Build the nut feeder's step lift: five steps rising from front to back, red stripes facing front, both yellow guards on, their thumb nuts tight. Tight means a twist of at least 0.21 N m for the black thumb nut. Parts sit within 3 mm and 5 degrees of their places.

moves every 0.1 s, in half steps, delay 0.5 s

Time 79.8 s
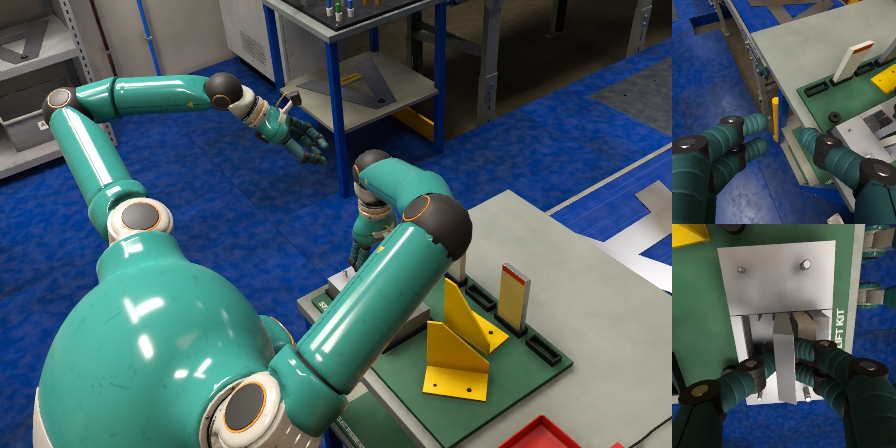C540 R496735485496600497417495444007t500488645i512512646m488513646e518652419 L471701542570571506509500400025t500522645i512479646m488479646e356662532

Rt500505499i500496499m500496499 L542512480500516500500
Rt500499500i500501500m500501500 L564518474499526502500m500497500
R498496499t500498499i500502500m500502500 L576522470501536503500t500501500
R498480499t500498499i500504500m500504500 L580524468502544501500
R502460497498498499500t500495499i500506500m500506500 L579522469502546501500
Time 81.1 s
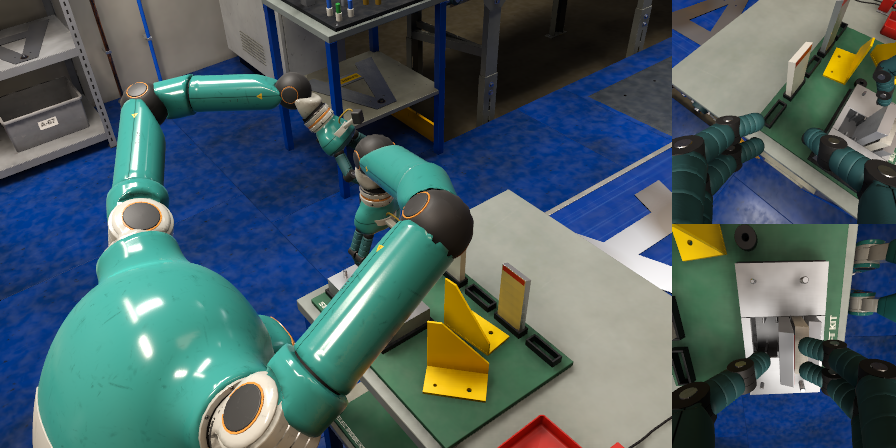C540 R498725482498600495421496439024t500479645i512520646m488521646e518647415 L501709529561573468455499411032t500525645i512476647m488476647e391671547

R542480446494442481500 L557526469502518501500
R539482447495442479500 L531526475
R538482448499440477500 L512518486
R538482448500440478500 L503508495
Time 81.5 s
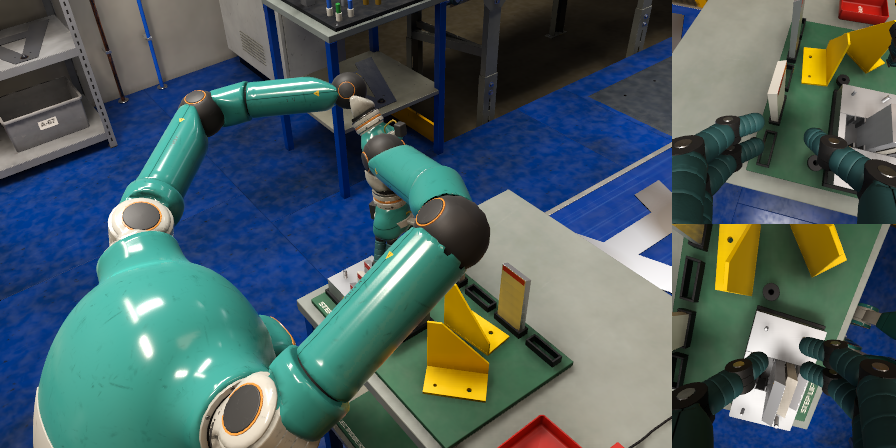C540 R509720470511599489447496415025t500478645i512521646m488521646e522643406 L519714521545574450426500433032t500525645i512476647m488476647e418678546

R539484447502440479500 L503504499
R542484446505440479500
R542482446507440478500e510512376
R542482446509440480500e504526362
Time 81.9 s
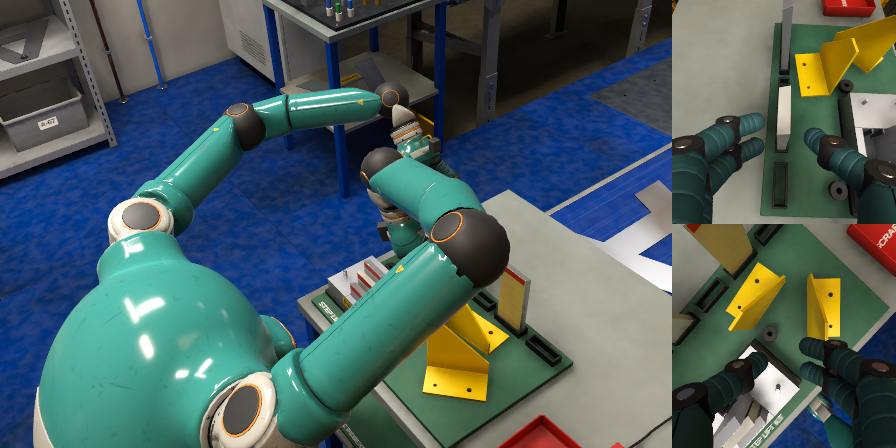C540 R519716458529595493487497401025t500478645i512521646m488521646e525639394 L531719514536574443416499446032t500525645i512476647m488476647e435682540

R543484444511440483500e496546350 L498498499
R544484443513442485500e480556341
R545484441515442486500
R546484444515444489500
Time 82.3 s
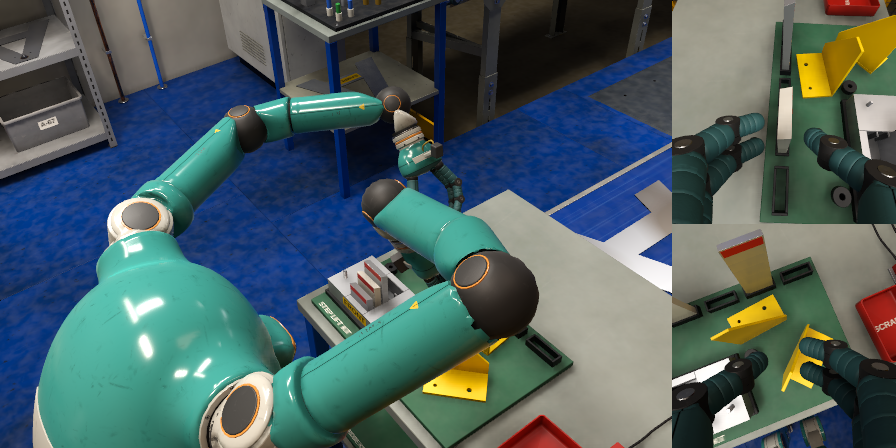C540 R528712447543589513533498405025t500478645i512521646m488521646e529639372 L532721513537574444416500445032t500525645i512476647m488476647e436683540

R545484448514450490500
R543484452513456492500
R541486451512458493500
R543486447512460496500
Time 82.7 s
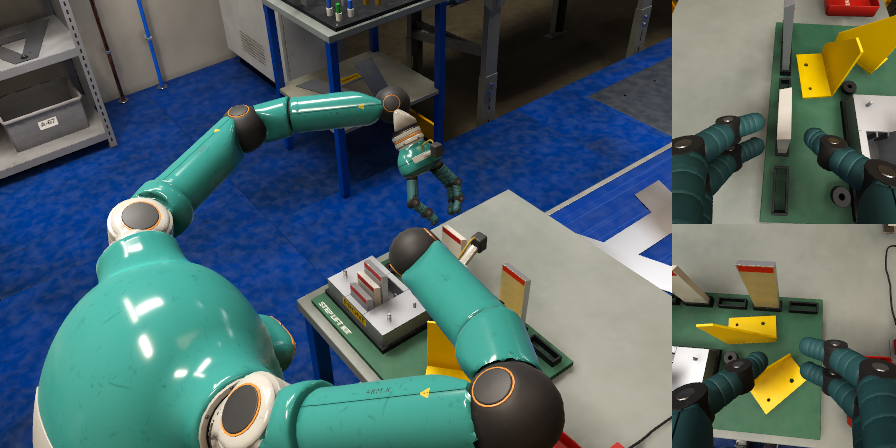C540 R537708436542581540570499429025t500478645i512521646m488521646e527648340 L532721513537574444417500445032t500525645i512476647m488476647e436683540

R545484448512462496500
R539484457511468495500
R530488467508476498500
R516494480
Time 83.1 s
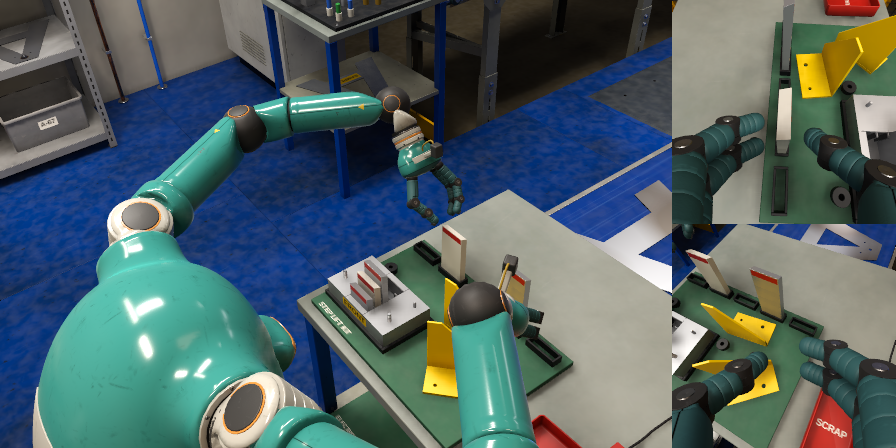C540 R545704426528573563592500460025t500478645i512521646m488521646e516661315 L532721513537574444417500445032t500525645i512476647m488476647e436683540

R505498493501496498500
hold
hold
L507514490t500497500i500503500m500503500
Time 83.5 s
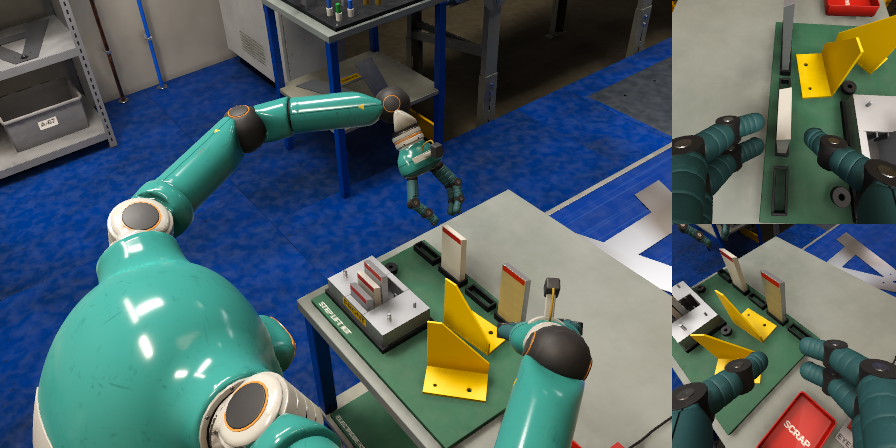C540 R554701415511566575599500486025t500478645i512521646m488521646e510666307 L532721513537574444417500445032t500525645i512476647m488476647e436683540

L515528479t500497499m500503499
R500500500 L516532477t500487496i500510497m500510497
L514524480t500498500i500502500m500502500
L511522481t500490497i500509498m500508498
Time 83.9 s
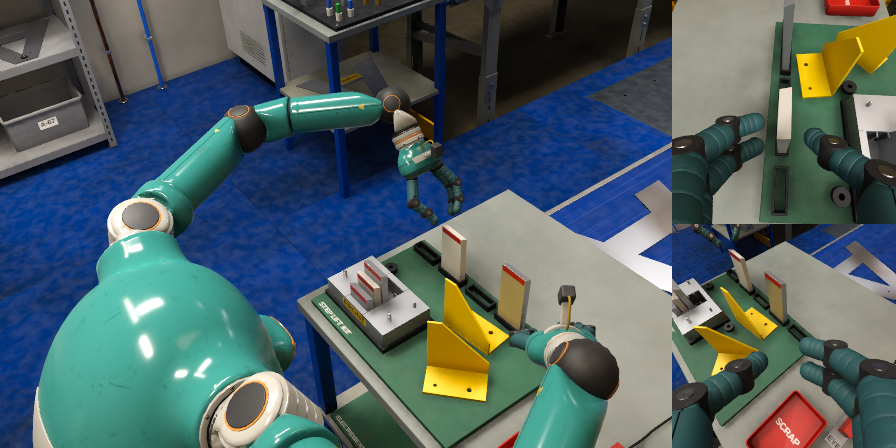C540 R556700413507564576600500492025t500478645i512521646m488521646e509666307 L532721513537574444417500445032t500525645i512476647m488476647e436683540

L508520484t500504502i500497501m500497501
L506512492i500497501
Lm500496502
L500500500
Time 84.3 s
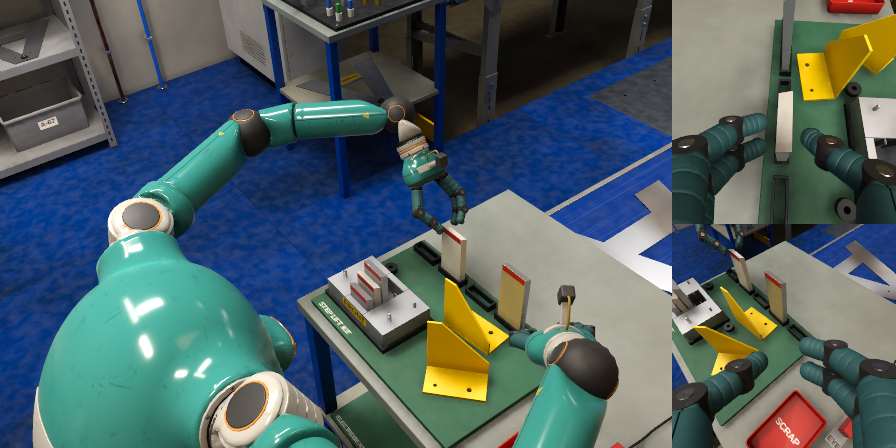C540 R556700413507564576600499492025t500478645i512521646m488521646e509666307 L534725509537574444417499445023t500520644i512480646m488480645e438685539

hold
L500500500500502500500t500497500i500504500m500504500
L500500500t500496500m500505500
Lt500496500i500504500m500505500
